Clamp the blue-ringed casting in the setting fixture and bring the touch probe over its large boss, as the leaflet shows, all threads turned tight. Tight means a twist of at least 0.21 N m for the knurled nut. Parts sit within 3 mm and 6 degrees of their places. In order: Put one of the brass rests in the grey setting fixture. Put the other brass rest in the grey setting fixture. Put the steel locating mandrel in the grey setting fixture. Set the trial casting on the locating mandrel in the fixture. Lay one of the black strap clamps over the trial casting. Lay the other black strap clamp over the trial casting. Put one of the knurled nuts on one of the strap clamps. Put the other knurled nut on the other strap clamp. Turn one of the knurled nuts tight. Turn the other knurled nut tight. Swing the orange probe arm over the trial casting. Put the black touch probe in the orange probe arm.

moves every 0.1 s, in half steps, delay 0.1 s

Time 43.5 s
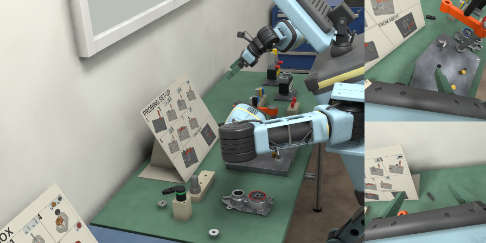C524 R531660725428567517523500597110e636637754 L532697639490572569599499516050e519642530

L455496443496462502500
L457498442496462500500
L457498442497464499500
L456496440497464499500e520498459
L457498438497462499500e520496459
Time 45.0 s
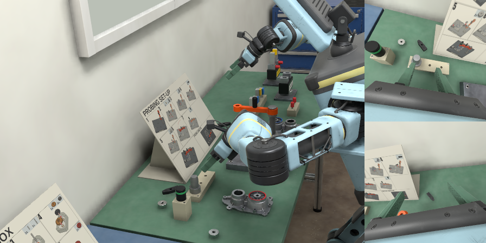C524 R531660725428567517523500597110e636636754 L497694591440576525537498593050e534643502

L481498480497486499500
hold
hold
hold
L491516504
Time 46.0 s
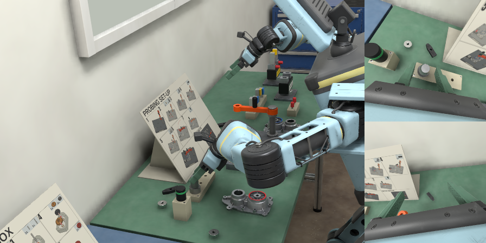C524 R531660725428567517523500597110e636637754 L486704589439577518529500596050e532646505

L498516501501500502500
hold
hold
hold
L502502499500500500464
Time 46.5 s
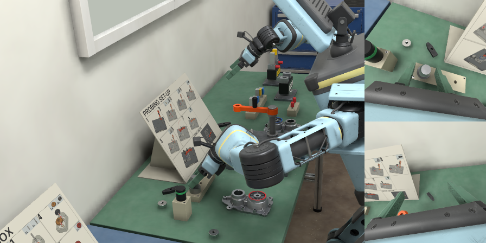C524 R531660725428567517523500597110e636637754 L486707590439577519529499596050e531647506

hold
hold
hold
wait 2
L500490500
L500472500
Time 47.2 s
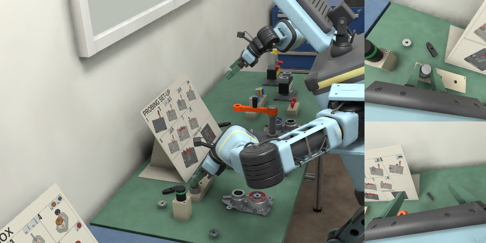C524 R531660725428567517523500597110e636637754 L486707589439577519528499596026e531647506

L506456508500504500500
L517450519500510500500
L535460538500518500500
L551478555501528502500
L562490566501534502500e485496526
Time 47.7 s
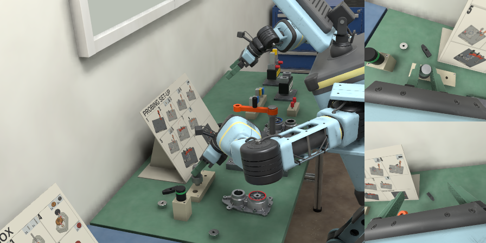C524 R531660725428567517523500597110e636637754 L490698594441577523536499593026e531644506

L565492568500536500500e482490529
L567490570500538500500e481490532
L567492570502538499500e481496538
L567490568502536499500e480496541
L567488568500536500500e479492548
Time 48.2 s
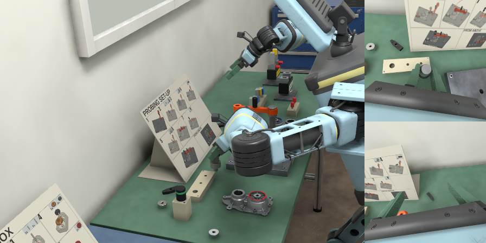C524 R531660725428567517523500597110e636637754 L507696612451577542565499576026e526643515

L569488567500538500500e479492550
L569490567502538499500e481492549
L566494566500536500500e481496553
L566494566500536500500e482496561
L567500563500536500500e484498561
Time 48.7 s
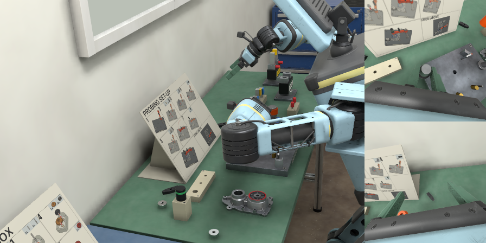C524 R531660725428567517523500597110e636636754 L524694631468577556587499550026e520641528

L566506561502538499500e488500561
L564508560502538499500e491502562
L563516558500536500500e492508564
L555518549500530500500e495508556
L540518535502522499500e499508539
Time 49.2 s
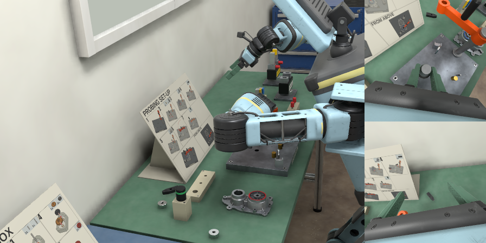C524 R531660725428567517523500597110e636637754 L542696648489577563598499518026e516642546

L523512519502514499500
L509504507
hold
L499498498
hold
hold
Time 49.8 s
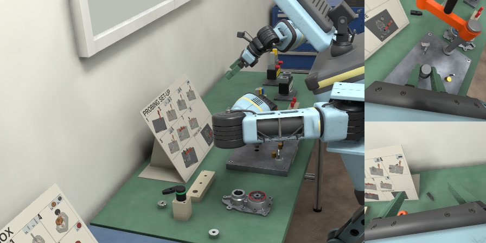C524 R531660725428567517523500597110e636636754 L547699654497577564600499506026e516643552

L500506500
L500514500
L500514500
L500510500
L500508500
L500508500
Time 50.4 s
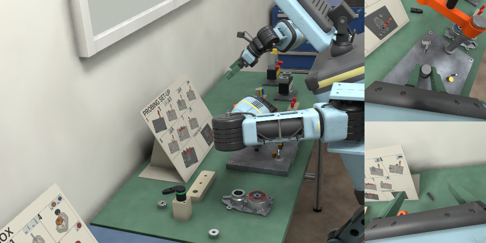C524 R531660725428567517523500597110e636636754 L547702654497577564600499506026e516646552

L500508500
L500510500
L499512498
L500512500
L500508500
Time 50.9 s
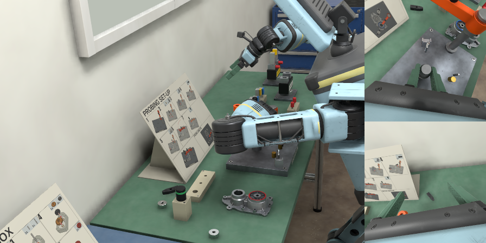C524 R531660725428567517523500597110e636636754 L547705654497577564600499506026e516648552

hold
hold
L500502500500500500514
hold
hold
